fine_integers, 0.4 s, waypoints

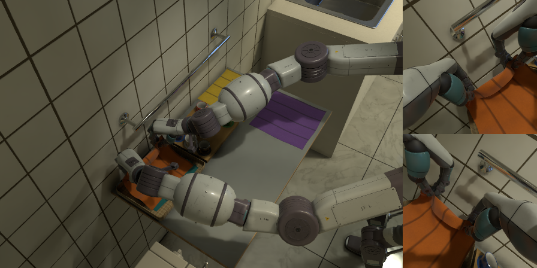R 1008 208 106, 36 0 -93, 93 1 36, 0, tips 22 48 152, 30 67 154, 6 68 153. L 1049 363 116, 32 -16 -93, -84 41 -36, 0, tips 22 -50 152, 29 -69 154, 6 -68 153. Base. Camera 507 987 1278, 24 -58 -78, -94 -35 -2
100836,20758,10602,20088,20273,3800,0,2224,4777,15168,2998,6746,15432,635,6844,15324,104873,36320,11583,-15390,24696,-4603,0,2190,-5007,15168,2945,-6908,15436,612,-6805,15317,0,0,0

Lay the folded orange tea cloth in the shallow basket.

100752,20903,8683,20331,20473,3422,0,2283,5619,14881,2993,6169,15178,561,6703,15235,104835,36472,9808,-15509,24928,-4092,0,2244,-5881,14876,2971,-6163,15216,647,-6698,15297,-5,-10,0
